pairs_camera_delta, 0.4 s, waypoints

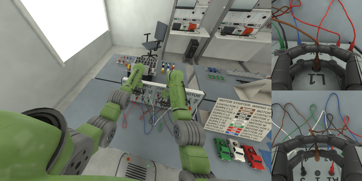R 220 114 699, -5 78 62, -97 -19 16, 0, tips 18 -7 128, 18 4 128, -18 11 131, -18 -11 131. L 9 31 838, -5 77 63, -97 -18 14, 0, tips 18 7 129, 18 -4 128, -18 -11 130, -18 11 130. Base. Head 14 50. Camera 1668, 0 -64 -77

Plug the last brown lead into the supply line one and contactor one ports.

R: position x=+1 y=-1 z=+2 rotation rx=-0.1 ry=+0.0 rz=+0.0 thumb thumb_x=+0 thumb_y=+6 thumb_z=-3 index index_x=+0 index_y=-10 index_z=-6 middle middle_x=+0 middle_y=-16 middle_z=-9 ring ring_x=+0 ring_y=+16 ring_z=-9 | L: position x=+0 y=-3 z=-2 rotation rx=-0.1 ry=+0.0 rz=+0.0 grip=+19 thumb thumb_x=+0 thumb_y=+11 thumb_z=+2 index index_x=+0 index_y=-14 index_z=+2 middle middle_x=+0 middle_y=-7 middle_z=+0 ring ring_x=+0 ring_y=+7 ring_z=+0 | base forward=+0 left=+0 turn_left=+0.0
